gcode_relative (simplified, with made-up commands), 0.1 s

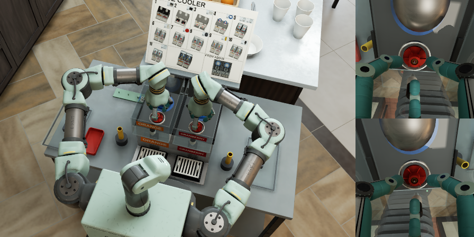R 508 -85 269, 1 0 -100, -57 -82 0, 43, tips 0 -28 147, 26 15 146, -26 15 146. L 508 86 269, 0 0 -100, 57 -82 0, 42, tips 0 28 147, 26 -14 147, -25 -15 146. Base. Camera -300 -156 1512, 54 10 -84, 25 -97 4

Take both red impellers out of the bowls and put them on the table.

T1 G91 G1 X-0.3 Y-0.1 Z-5.7 A0.0 B0.0 C0.0 S38.1
T1 M100 (thumb) 0.0 -3.0 2.0
T1 M100 (index) 4.0 2.4 2.0
T1 M100 (middle) -3.9 1.4 2.0
T2 G91 G1 X-0.2 Y0.3 Z-6.1 A0.0 B0.0 C0.0 S36.7
T2 M100 (thumb) 0.0 2.9 2.0
T2 M100 (index) 4.9 -2.4 2.0
T2 M100 (middle) -3.9 -3.4 2.0
